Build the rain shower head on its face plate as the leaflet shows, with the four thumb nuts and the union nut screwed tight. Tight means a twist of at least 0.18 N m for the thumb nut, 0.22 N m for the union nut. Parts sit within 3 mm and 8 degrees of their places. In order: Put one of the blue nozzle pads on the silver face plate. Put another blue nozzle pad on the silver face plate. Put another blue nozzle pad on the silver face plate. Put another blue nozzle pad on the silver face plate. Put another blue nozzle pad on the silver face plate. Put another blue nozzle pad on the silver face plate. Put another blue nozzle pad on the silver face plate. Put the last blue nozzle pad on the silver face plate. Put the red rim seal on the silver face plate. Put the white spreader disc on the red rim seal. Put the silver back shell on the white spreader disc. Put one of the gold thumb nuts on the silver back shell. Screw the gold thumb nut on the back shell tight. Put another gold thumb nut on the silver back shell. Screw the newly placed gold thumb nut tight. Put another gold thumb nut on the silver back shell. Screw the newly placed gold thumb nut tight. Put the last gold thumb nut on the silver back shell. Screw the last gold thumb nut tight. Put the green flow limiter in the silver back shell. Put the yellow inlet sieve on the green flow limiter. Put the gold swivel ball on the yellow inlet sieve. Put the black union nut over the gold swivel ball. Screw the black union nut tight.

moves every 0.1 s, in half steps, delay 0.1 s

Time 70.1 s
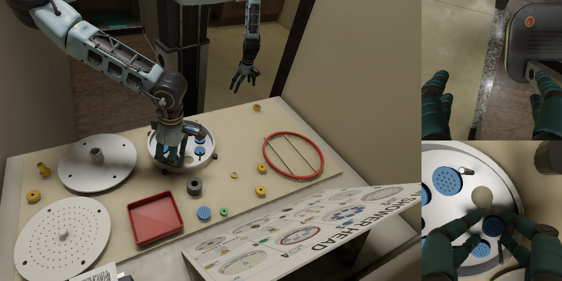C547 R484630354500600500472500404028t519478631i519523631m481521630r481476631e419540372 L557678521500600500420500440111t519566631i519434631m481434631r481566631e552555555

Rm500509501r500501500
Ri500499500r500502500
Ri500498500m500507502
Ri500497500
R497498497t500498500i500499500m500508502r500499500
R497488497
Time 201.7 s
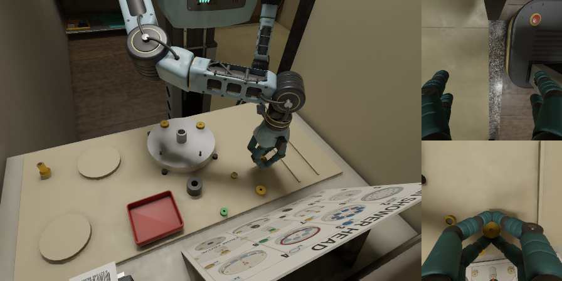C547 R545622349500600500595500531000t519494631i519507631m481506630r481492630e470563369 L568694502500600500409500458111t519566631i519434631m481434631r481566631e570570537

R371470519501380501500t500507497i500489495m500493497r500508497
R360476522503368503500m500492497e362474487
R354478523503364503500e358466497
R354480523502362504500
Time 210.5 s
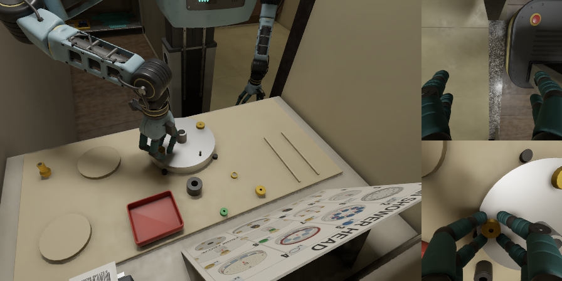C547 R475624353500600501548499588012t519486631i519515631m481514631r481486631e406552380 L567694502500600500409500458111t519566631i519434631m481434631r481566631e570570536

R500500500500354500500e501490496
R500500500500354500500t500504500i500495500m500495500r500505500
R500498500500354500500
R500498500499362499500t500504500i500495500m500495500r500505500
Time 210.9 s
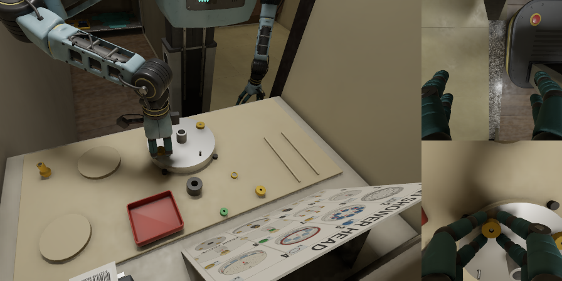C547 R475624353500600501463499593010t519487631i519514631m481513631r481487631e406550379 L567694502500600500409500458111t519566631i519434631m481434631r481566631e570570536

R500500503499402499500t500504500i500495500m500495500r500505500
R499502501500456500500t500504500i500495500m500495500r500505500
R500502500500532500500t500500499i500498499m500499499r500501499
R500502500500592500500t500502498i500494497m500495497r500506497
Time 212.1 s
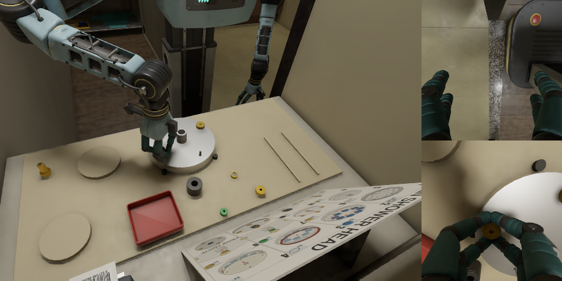C547 R475624353500600500549500587000t519493630i519505630m481506630r481495630e406551379 L567694502500600500409500458111t519566631i519434631m481434631r481566631e570570536

R500498503500646500500
R500498503500646500500t500506497
R499498501501646499500e499500501
R499498501500646500500
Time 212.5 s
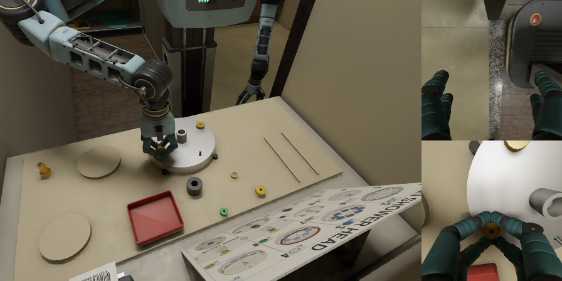C547 R475624353500600501599500517000t519493630i519505630m481506630r481495630e406553380 L568694502500600500409500458111t519566631i519434631m481434631r481566631e570570536

R500498503500646500500
R500498503500648500500
R500498503500648500500
R500498503500648500500r500508496
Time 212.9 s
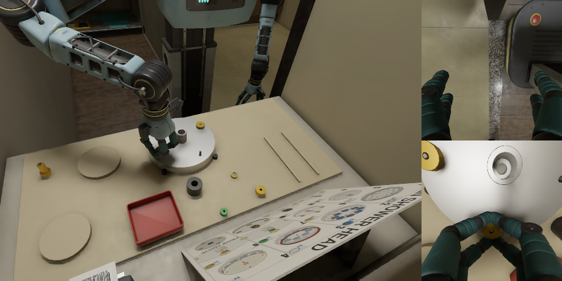C547 R475624353500600501576500435000t519496629i519503629m481504630r481497629e406554380 L568694502500600500409500458111t519566631i519434631m481434631r481566631e570571537

R500498503500646500500
R500498503499646499500e497500503
R500498503499646499500
R500498503500646500500
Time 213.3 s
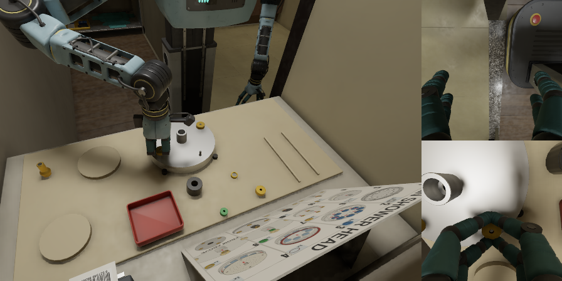C547 R475624353500600500497500400000t519496629i519503629m481504630r481497629e406555381 L568694502500600500409500458111t519566631i519434631m481434631r481566631e570570537

R500498503500646500500
R501498501500646500500
R501498501500648500500
R501496501500640500500e500502500
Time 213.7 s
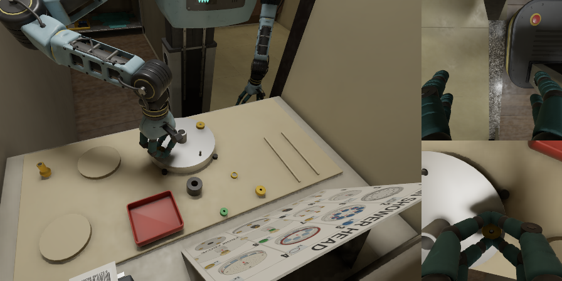C547 R475625353500600500421500438000t519496629i519503629m481505630r481497629e406556381 L568694502500600500409500458111t519566631i519434631m481434631r481566631e570570536

R501496501500598500500t499500500i500497498m500494497r500503498
R501496501500550500500t499495502i500505501m500503500r500495501
Rt499491502i500511502m500509501r500490502
Rt500491502i500511502m500510501r500489502
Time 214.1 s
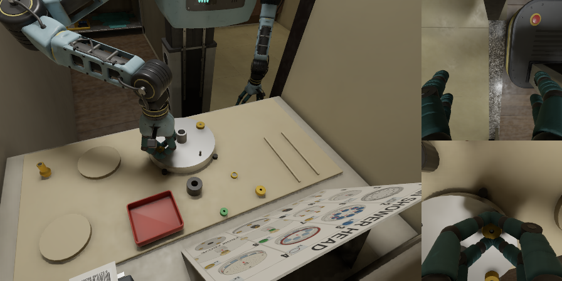C547 R475624353500600500400500498000t519495629i519504629m481505630r481497629e406556381 L567693502500600500409500458111t519566631i519434631m481434631r481566631e570571537

R499496501t500493501i500510502m500509501r500490502
Rt500497501i500507502
Rt500499500i500502500m500501500r500499500
Rt500501500i500499500m500499500
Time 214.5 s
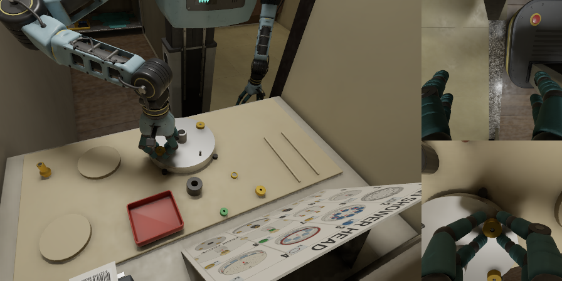C547 R475624353500600500400500499014t519485631i519515631m481515631r481485631e406556381 L568694502500600500409500458111t519566631i519434631m481434631r481566631e570571537

hold
R501500501499474501500
R500500500499428501500
R500500500500386500500
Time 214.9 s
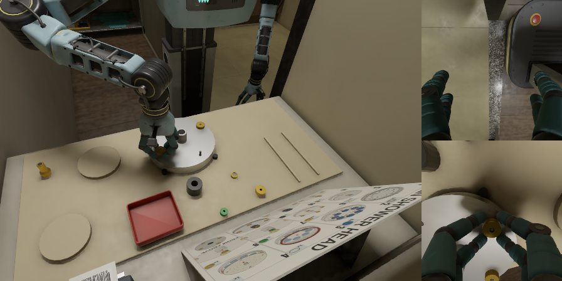C547 R475624353500600500400500491012t519486631i519514631m481514631r481485631e406556381 L568694502500600500409500458111t519566631i519434631m481434631r481566631e570571537

R500500500500362500500
R499498501499356499500
R499498501499354499500
R499500501500354500500
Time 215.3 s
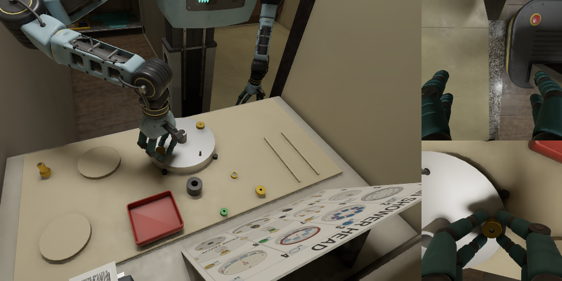C547 R475624353500600499437500422012t519486631i519514631m481514631r481486631e406555381 L568694502500600500409500458111t519566631i519434631m481434631r481566631e570571537

R501500501500352500500
R501500501500352500500e502488494
R501498501500354500500
R500500500500354500500
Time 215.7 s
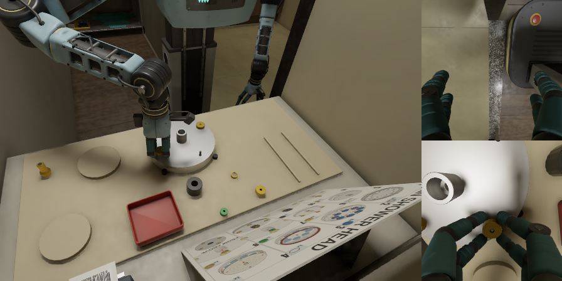C547 R475624353501600500521500402012t519486631i519514631m481514631r481486631e405554381 L568694502500600500409500458111t519566631i519434631m481434631r481566631e570570537

R500500500500354500500
R500500500500354500500
R500498500500354500500
R500498500500354500500
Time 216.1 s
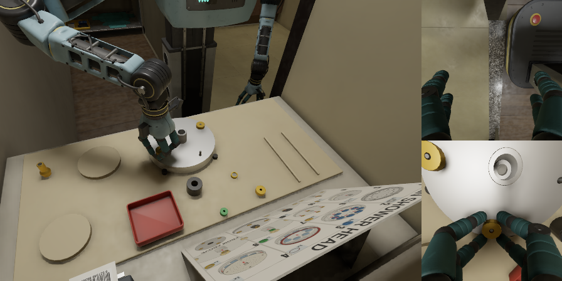C547 R475624353501600500589500454012t519486631i519514631m481514631r481486631e406553380 L567694502500600500409500458111t519566631i519434631m481434631r481566631e570570536

R499500501499352501500
R499500501499352501500
R500500503500352500500e502490494
R501498501500354500500
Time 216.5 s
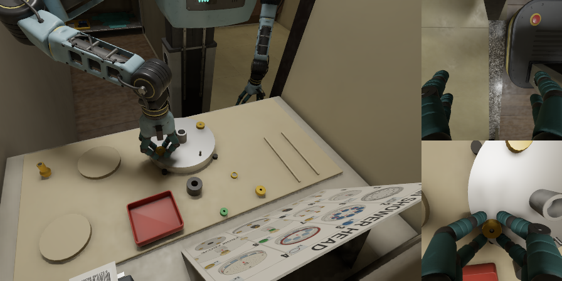C547 R475624353500600501592500540012t519486631i519514631m481514631r481486631e406553380 L567694502500600500409500458111t519566631i519434631m481434631r481566631e570570536

R500498500500354500500
R500500500499354501500
R500500500499354501500
R500500500500354500500
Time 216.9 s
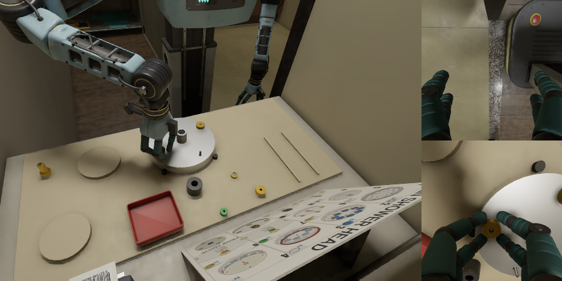C547 R475624353500600501528500596012t519486631i519514631m481514631r481486631e406551379 L568694502500600500409500458111t519566631i519434631m481434631r481566631e570570536

R499498501500354500500
R500500503500354500500t500505500i500494500m500496500r500505500
R500500503499354499500
R500500500499380499500t500505500i500494500m500495500r500505500
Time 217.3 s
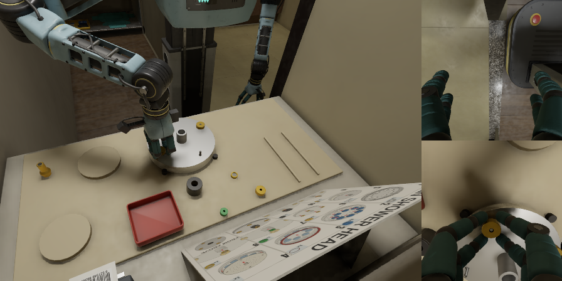C547 R475624353499600500444499583007t519488631i519512631m481513631r481488631e406551379 L568694502500600500409500458111t519566631i519434631m481434631r481566631e570570536

R500500500500426500500t500500499i500494500m500495500r500505500
R500500500500494500500t500499500i500497500m500495500r500505500e499494499
R501500501500564500500i500500499m500495500r500500499e503496497
R501500501500614500500t500502500i500495498m500497499r500503499
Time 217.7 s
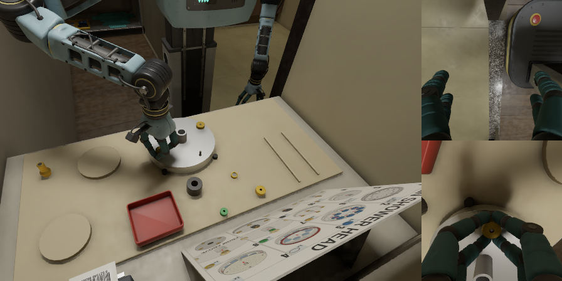C547 R475624353500600500418500558002t519490631i519508632m481508631r481492631e406550379 L567694502500600500409500458111t519566631i519434631m481434631r481566631e570570536

R500500500500640500500t500506497i500490495m500493496r500508496
R500500500500646500500t500509496i500486493m500489493r500513494
R501500501500648500500i500487494m500488494r500512494
R501498501500646500500
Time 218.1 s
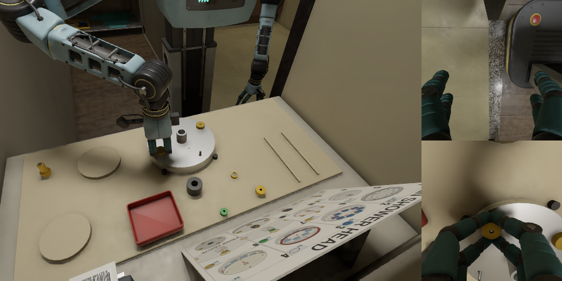C547 R475624353500600500486500599000t519492630i519504630m481506630r481494630e406551379 L567694502500600500409500458111t519566631i519434631m481434631r481566631e570570536

R500498503500646500500m500489495
R500498500500646500500i500492496
R500498500501648501500e500500500
R500498500501648499500
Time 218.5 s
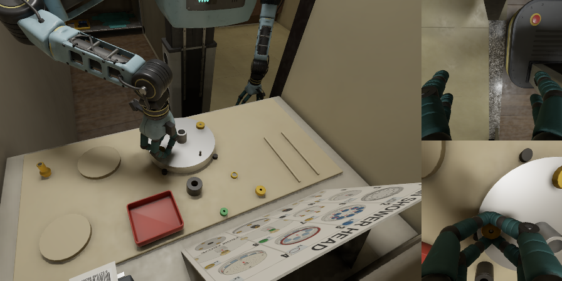C547 R475624353500600500567500574000t519494629i519501629m481506630r481495630e406552380 L568694502500600500409500458111t519566631i519434631m481434631r481566631e570570536

R500498500501648499500
R500498500500646500500
R499498501500646500500
R499498501500646500500
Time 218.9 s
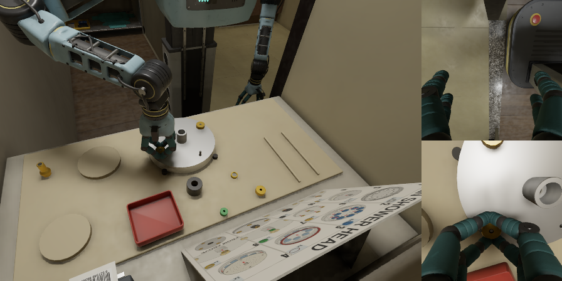C547 R475624353500600501600500495000t519494629i519501629m481506630r481495630e406553380 L567694502500600500409500458111t519566631i519434631m481434631r481566631e570570536

R499498501500646500500
R499498501500646500500e500500500
R499498501500648500500
R500498503500648500500
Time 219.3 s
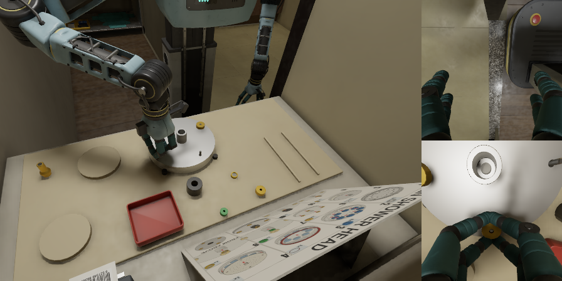C547 R475624353500600500560500420000t519495629i519501629m481506630r481495630e406554380 L567694502500600500409500458111t519566631i519434631m481434631r481566631e570570536

R500498503501648499500
R500498503500646500500
R500498503500646500500i500491495
R500498503500646500500
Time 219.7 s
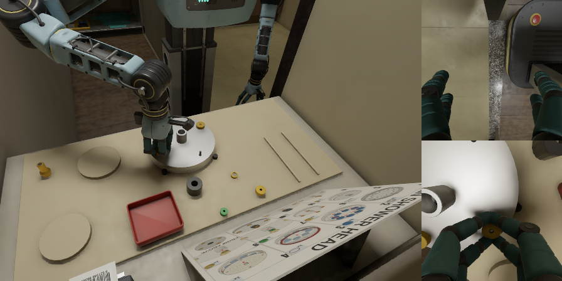C547 R475624353500600500475500403000t519495629i519501629m481506630r481495630e406555381 L567694502500600500409500458111t519566631i519434631m481434631r481566631e570570536

R500498503499646499500
R500498503500646500500e499502501
R500498503500648500500
R500498503500622500500t500504499i500493496m500490495r500509496
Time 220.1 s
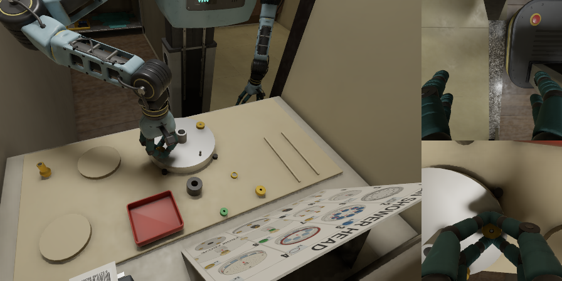C547 R475624353500600500410500457000t519494629i519501629m481506630r481495630e406556382 L567694502500600500409500458111t519566631i519434631m481434631r481566631e570570536

R500496503499574501500t500499500i500501499m500497498r500502498
Rt500493501i500510501m500505500r500494500
Rt499491502i500513502m500507501r500492501
Rt499492502i500513502m500507501r500491502
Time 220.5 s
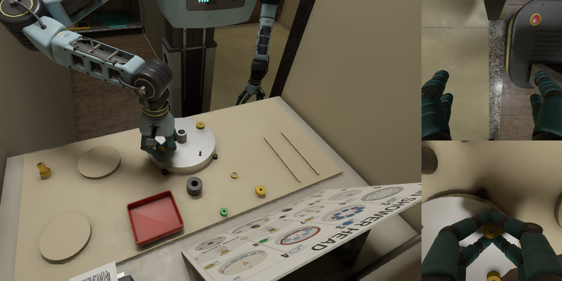C547 R475624353500600500400500499000t519490630i519506629m481509630r481492630e406557382 L567694502500600500409500458111t519566631i519434631m481434631r481566631e570570536

Rt500497501i500510502
Ri500504501r500498501
Ri500499500
R500500500500474500500r500501500
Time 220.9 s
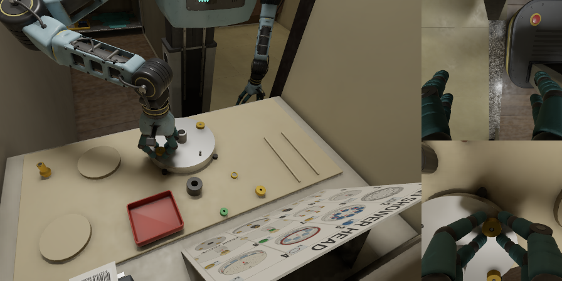C547 R475624353500600500400500499014t519486631i519516631m481514631r481485631e406556382 L568694502500600500409500458111t519566631i519434631m481434631r481566631e570570536

R500500500500428500500
R500498500500384500500
R500498500500362500500
R500500500500356500500
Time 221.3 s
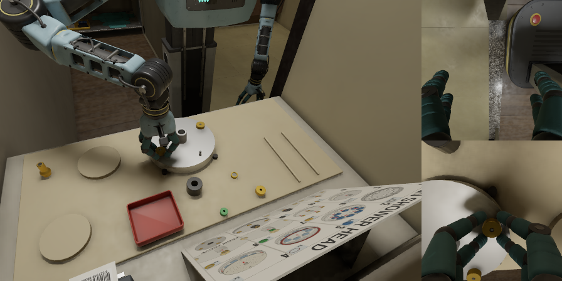C547 R475624353500600499410500456012t519486631i519514631m481514631r481486631e406556381 L568694502500600500409500458111t519566631i519434631m481434631r481566631e570570536

R499500501500354500500e497488497
R500500500500354500500
R501498501500352500500
R501498501500352500500
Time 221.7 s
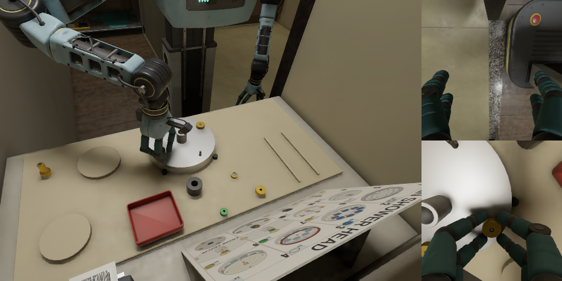C547 R475624353500600499477500403012t519486631i519514631m481514631r481486631e406555381 L567694502500600500409500458111t519566631i519434631m481434631r481566631e570570536

R500500503500354500500
R500500500500354500500
R500500500500354500500
R500500500500354500500e502490494
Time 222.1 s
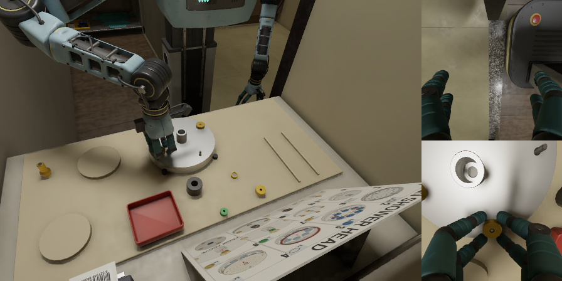C547 R475624353501600500561500420012t519486631i519514631m481514631r481486631e406554381 L567694502500600500409500458111t519566631i519434631m481434631r481566631e570570536

R499500501500354500500
R500498500500354500500
R500498500500352500500
R500498500499352501500
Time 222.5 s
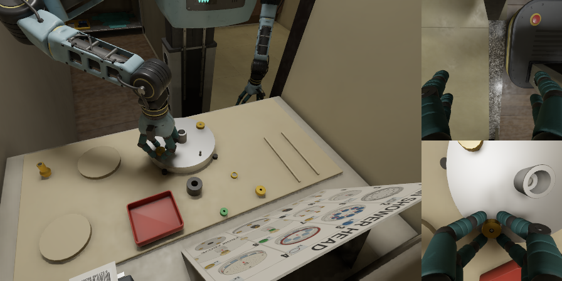C547 R475624353501600501600499496012t519486631i519514631m481514631r481486631e406552380 L568694502500600500409500458111t519566631i519434631m481434631r481566631e570571536

R500500500499354501500
R500500503499354501500
R500500503500354500500
R500500503500354500500e501490496
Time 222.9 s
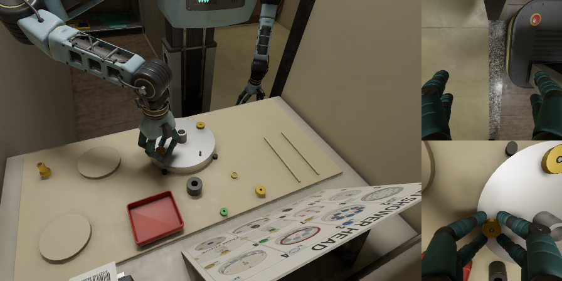C547 R475624353500600500566500575012t519486631i519514631m481514631r481486631e406552380 L568694502500600500409500458111t519566631i519434631m481434631r481566631e570570537

R500498500500354500500
R500498500500354500500
R500500500500352500500
R500500500499352499500t500506500i500495500m500495500r500506500
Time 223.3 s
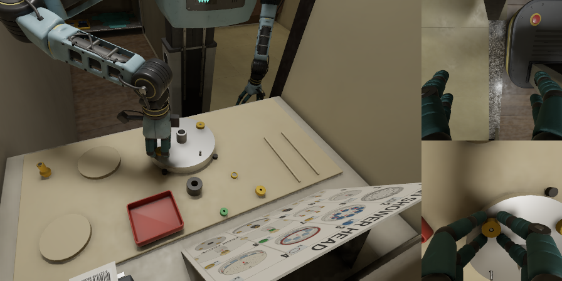C547 R475624353500600501484499599012t519486631i519514631m481514631r481486631e406551379 L568694502500600500409500458111t519566631i519434631m481434631r481566631e570570537

R500500500499354499500
R499500501497380500500t500506500i500495500m500495500r500506500
R500500503499426501500t500506500i500495500m500495500r500506500
R500500503500496500500i500495500m500495500
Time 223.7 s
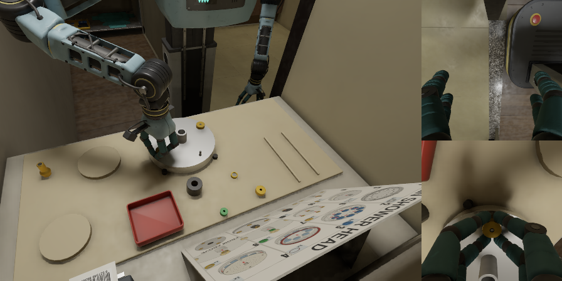C547 R475624353500600500418500557001t519492631i519510631m481510631r481491632e406550379 L567694502500600500409500458111t519566631i519434631m481434631r481566631e570570537

R501500501500566500500t500502499i500497499m500497499r500504498
R499502501500616500500t500506497i500491496m500492497r500509496e500500500
R499500501500638500500t500509496i500487494m500488494r500513494
R500500500500644500500t499510496i500487494m500487494r500514494
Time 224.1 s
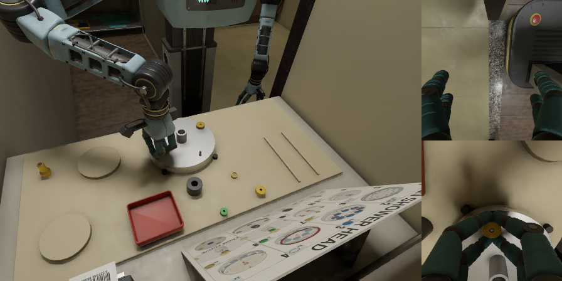C547 R475624353500600500445500584000t519494631i519507631m481507631r481494631e406551379 L567694502500600500409500458111t519566631i519434631m481434631r481566631e570570536

R501500501500646500500i500486493m500486493r500514493
R500498500500648500500
R500500503501648499500
R500498503501646499500t500510495
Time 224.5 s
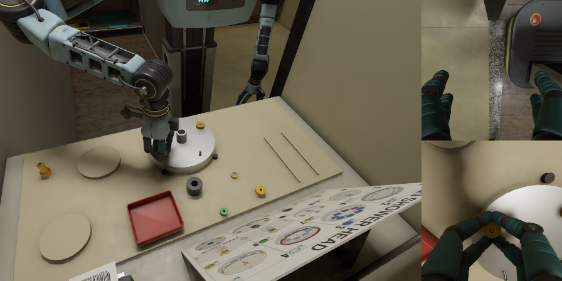C547 R475624353500600500529500596000t519495631i519506631m481507631r481496631e406552379 L567694502500600500409500458111t519566631i519434631m481434631r481566631e570570536

R500498503500646500500e500500500
R499498501501646501500i500487494
R499498501500648500500
R499498501500648500500
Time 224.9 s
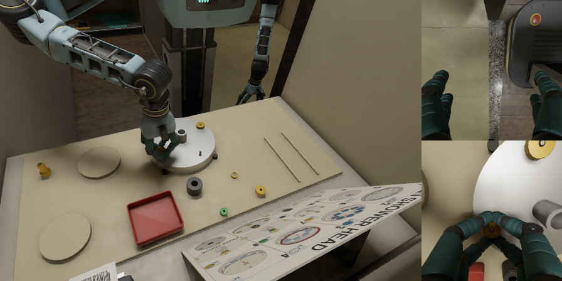C547 R475624353500600501592500538000t519495631i519506631m481507631r481496631e406552380 L568694502500600500409500458111t519566631i519434631m481434631r481566631e570571537

R500500503500648500500
R500500503501646499500
R500498503501646499500
R500498503500646500500
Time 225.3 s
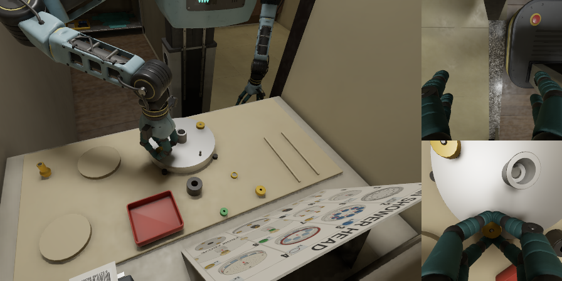C547 R475624353500600501588500453000t519495631i519506631m481507631r481496631e406553380 L567694502500600500409500458111t519566631i519434631m481434631r481566631e570570537

R501498501500646500500e499500501
R501498501500646500500
R501498501500646500500
R500498503500648500500t499507497
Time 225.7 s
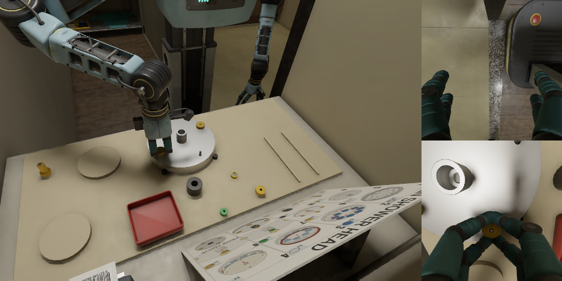C547 R475624353501600500520500402000t519498630i519505630m481507631r481496631e406554381 L567694502500600500409500458111t519566631i519434631m481434631r481566631e570570536

R500498503500648500500
R500498503500648500500
R501498501500646500500t499506497i500489495m500487494r500512494
R501500501500646500500e500502500
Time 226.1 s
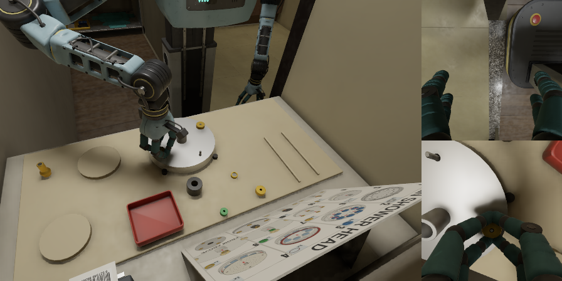C547 R475624353500600500436500423000t519498630i519505631m481507631r481496631e406555381 L567694502500600500409500458111t519566631i519434631m481434631r481566631e570570536

R500500503500646500500
R500498503500620500500t499504498i500491495m500489495r500510495
R501496501500574500500t499498500i500498498m500496498r500502498
Rt499491501i500506500m500504500r500494500
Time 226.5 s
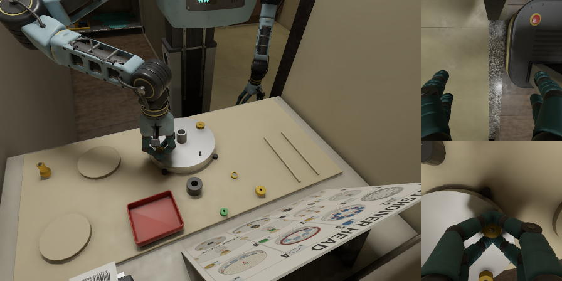C547 R475624353501600500400500492000t519498630i519505630m481507631r481495631e406556382 L567694502500600500409500458111t519566631i519434631m481434631r481566631e570570536

Rt500489501i500510501m500507500r500491500
Rt500489501i500510501r500490500
Rt500493500i500508501m500505500r500492500
Rt500498500i500504500m500502500r500497500
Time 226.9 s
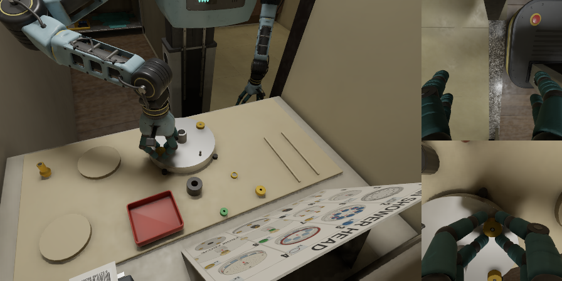C547 R476624353500600500400500499011t519486631i519513631m481513631r481487631e406556382 L568694502500600500409500458111t519566631i519434631m481434631r481566631e570570536

Rt500501500i500501500r500501500
R499500501499474501500i500499500r500501500
R499500501499428501500r500501500
R499500501500384500500
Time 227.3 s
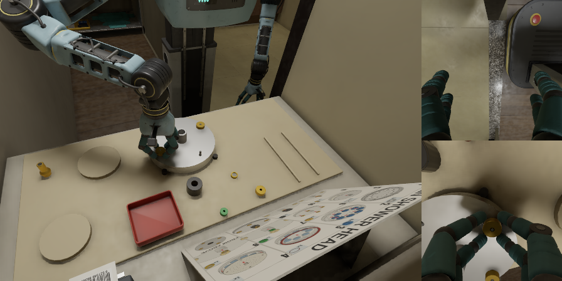C547 R475624353500600500400500491013t519486631i519515631m481514631r481486631e406556382 L568694502500600500409500458111t519566631i519434631m481434631r481566631e570570536

R500500500500362500500i500499500
R500500500500356500500
R500498500500354500500
R500498500500352500500
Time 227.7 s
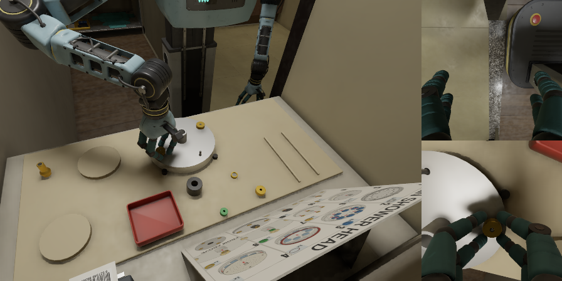C547 R475624353500600500437500422012t519486631i519514631m481514631r481486631e406556381 L568694502500600500409500458111t519566631i519434631m481434631r481566631e570570536

R499498501500352500500e498486496
R500500503500354500500
R500500500500354500500
R500500500500354500500
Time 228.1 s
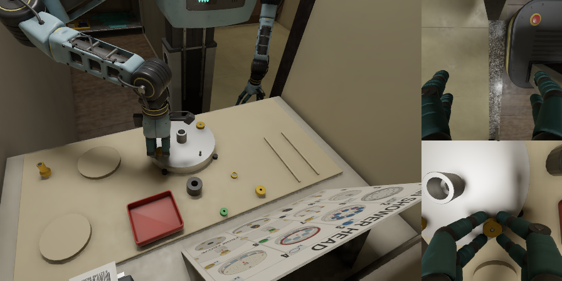C547 R475624353501600500521500402012t519486631i519514631m481514631r481486631e406554381 L567694502500600500409500458111t519566631i519434631m481434631r481566631e570570536

R500500500500354500500
R500498500500354500500
R500498500500354500500
R500500500500352500500
